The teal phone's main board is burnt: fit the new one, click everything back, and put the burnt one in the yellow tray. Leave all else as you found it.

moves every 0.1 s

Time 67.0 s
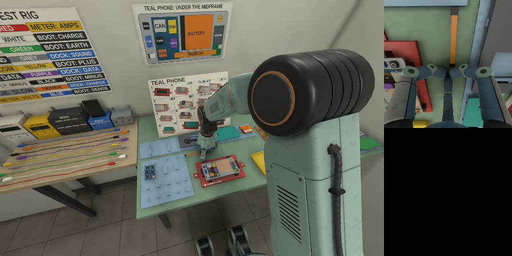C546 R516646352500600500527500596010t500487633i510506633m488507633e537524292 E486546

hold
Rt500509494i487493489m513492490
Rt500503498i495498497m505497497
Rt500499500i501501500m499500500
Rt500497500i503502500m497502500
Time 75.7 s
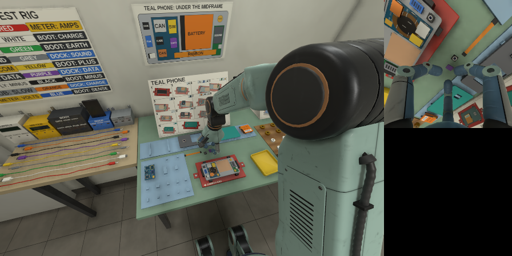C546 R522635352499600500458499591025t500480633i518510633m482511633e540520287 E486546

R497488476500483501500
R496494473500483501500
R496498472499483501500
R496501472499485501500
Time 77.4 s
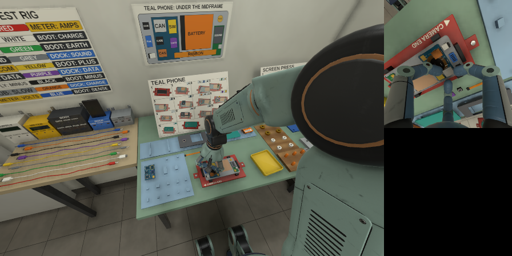C546 R520640332497600499431499572025t500480633i518510633m482511633e542514276 E486546

hold
hold
Rt500503501i495497500m504497500
hold
Rm505497500
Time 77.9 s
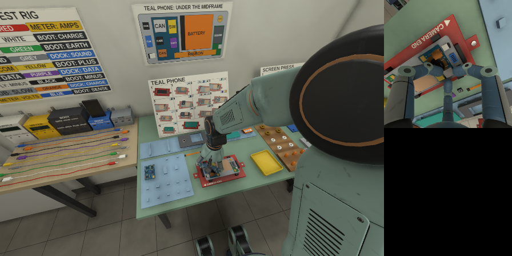C546 R520641332497600499431499572019t500482632i515509633m484509633e541515277 E486546

Rt500504500i499500499m505497499
Rt500499499i499499499m501500499
Rt500503497i494497496m505497496
Rt500506495i490494493m509495493
Rt500507496i489494493m511494493
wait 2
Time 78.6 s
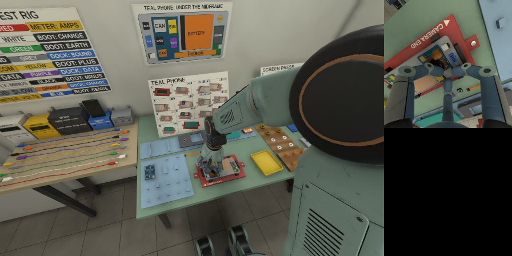C546 R520641332497600499431499572018t500482632i514508633m486508633e541515277 E486546

Rt500506496i491495494m509495494
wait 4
R500499500
hold
R500498500
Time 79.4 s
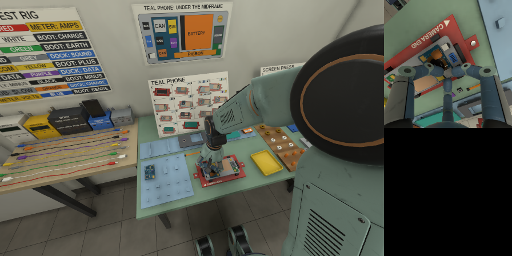C546 R520641332497600499431499572018t500482632i514508633m486508633e541515277 E486546

R500498500
R500497500
R500497500
R500495500
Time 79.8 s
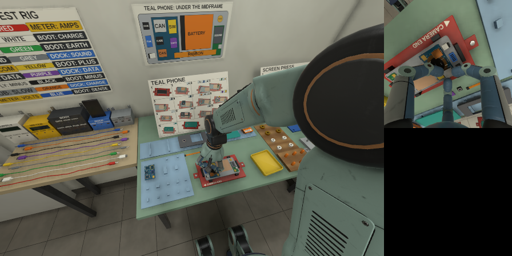C546 R520639332497600499431499572018t500482632i514508633m486508633e542514276 E486546

R501492501
R503488507
R507486514
R513492525
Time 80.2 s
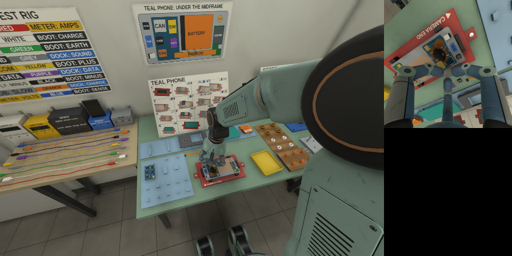C546 R521635335497600499431498572018t500482632i514508633m486508633e543513275 E486546

R518498536
R520503541500499500500
R520507539
R515516529i491494494m510495493
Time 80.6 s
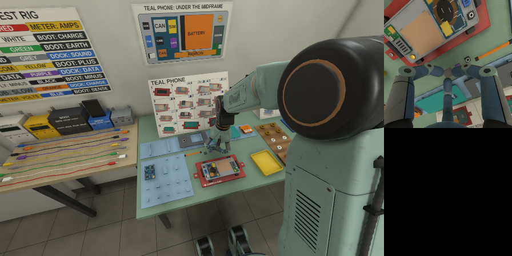C546 R531636353497600499430499572018t500482632i514508633m486508633e543519285 E486546

R510525519t500507496i489494493m511494492
R504523509i491494494m510495493
R501517502t500506497i491495495
R500510499m509495493
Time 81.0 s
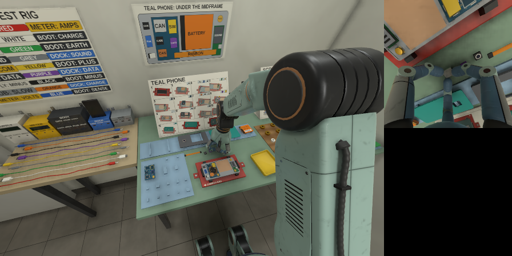C546 R532645357497600499430499572018t500482632i514508633m486508633e543524293 E486546

R500506500
R500503500
Rt500507496i491494494m510495493
Ri490494493m511494492
Rt500508495i488493492m512494491
Rt500507496i491494494m510495493
Rt500502499i497498498m504498498
Rt500499500i501500500m499501500
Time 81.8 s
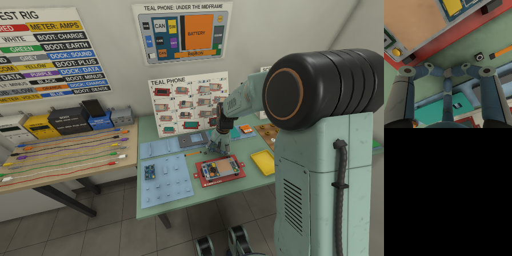C546 R532646357497600499430498572018t500482633i514508633m486508633e543525294 E486546

Rt500496500i503502500m497502500
hold
Rt500498500i504502500m497502500
Rm497501500
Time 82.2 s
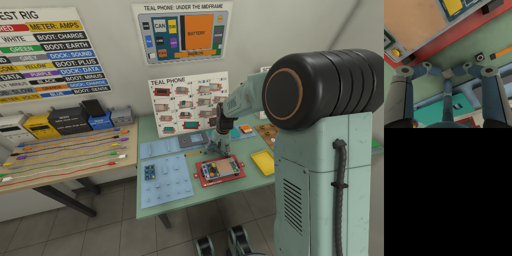C546 R532646357497600499430499572024t500479633i517509633m483509633e543525294 E486546

Rm498501500
hold
R500497500
R500493500
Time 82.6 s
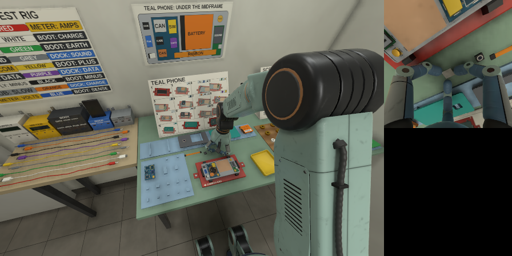C546 R532646357497600499430499572026t500479633i519510633m481510633e543525294 E486546

R499485499
R499478496i499500500m501500500
R496475487
R493477476
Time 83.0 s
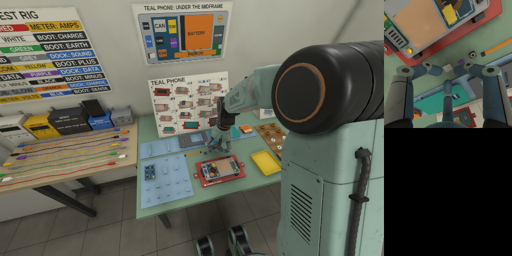C546 R532637354497600499430498572026t500479633i518510633m482510633e543520288 E486546

R490484465
R488493458
R488500462
R491505470
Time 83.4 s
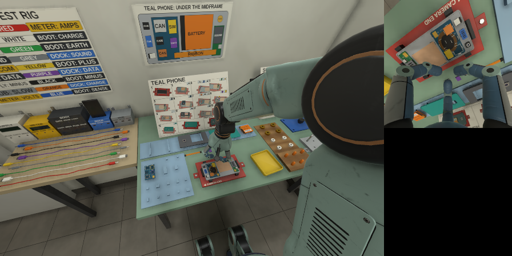C546 R527633338497600500430498572025t500479633i518510633m482510633e544513275 E486546

R495509483
R498510494
R500506499
hold
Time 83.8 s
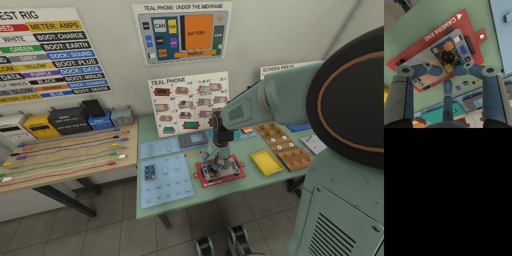C546 R526637333497600499430499572025t500479633i518510633m482510633e544513274 E486546

hold
R500501500
hold
R500500500
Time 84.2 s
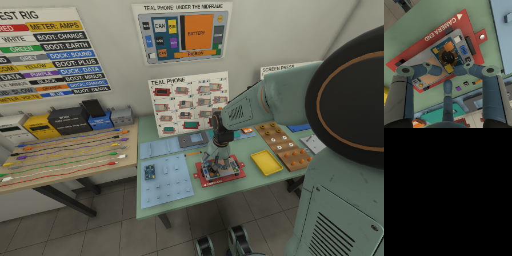C546 R526637333497600499430499572025t500479633i518510633m482510633e544513274 E486546

hold
hold
R500505500i499499499m501500500
R500509499500500501500t500501500i499500500
R500509499
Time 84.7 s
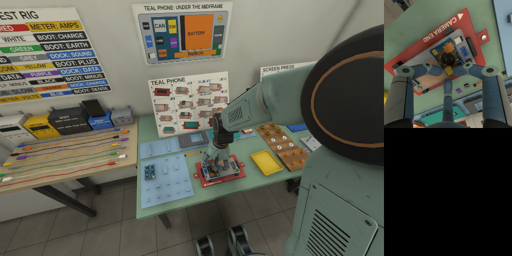C546 R526640333496600499430498572024t500480633i517510633m483510632e543514275 E486546

R500507500
hold
R500501500
hold
hold
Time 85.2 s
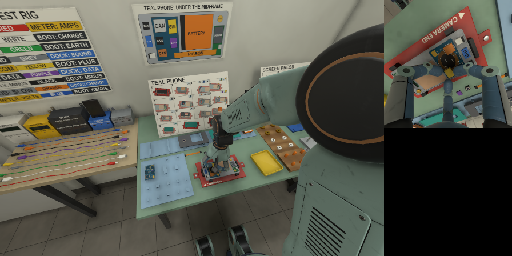C546 R526641333496600499430498572024t500480633i517510633m483510632e543514277 E486546

Rt500505500i495497500m504497500
hold
Rm504497500
Rt500504500i495497500m504498500
